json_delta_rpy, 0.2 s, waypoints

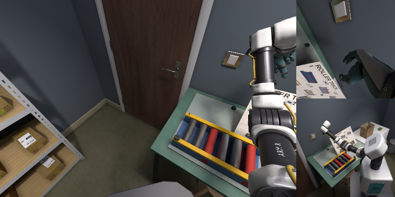R 412 -691 345, -44 -44 -78, 82 -56 -14, 42, tips 15 18 125, 24 75 125, 6 75 125, -10 40 66, -21 39 60. Base. Camera 72 -23 653, 69 -14 -71, -20 -98 0

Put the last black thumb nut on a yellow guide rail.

{"arm": {"position": {"x": 0.1, "y": 0.1, "z": 0.0}, "rotation": {"roll": 0.0, "pitch": 0.1, "yaw": 0.1}, "thumb": {"thumb_x": 0.2, "thumb_y": 0.3, "thumb_z": -0.8}, "index": {"index_x": 0.0, "index_y": 0.1, "index_z": 0.0}, "middle": {"middle_x": 0.0, "middle_y": 0.1, "middle_z": 0.0}, "ring": {"ring_x": -0.1, "ring_y": 0.0, "ring_z": -0.3}, "little": {"little_x": 0.3, "little_y": 0.0, "little_z": 0.1}}, "base": {"forward": -6.9, "left": -8.6, "turn_left": 6.5}}
